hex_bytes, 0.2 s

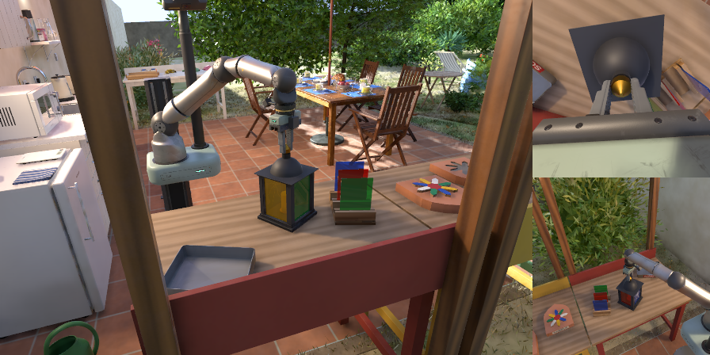R 51 381 1083, 0 100 0, 68 0 74, 27. Camera 649, -2 41 91, 100 4 0

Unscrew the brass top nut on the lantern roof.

8057F580080080133EFF8
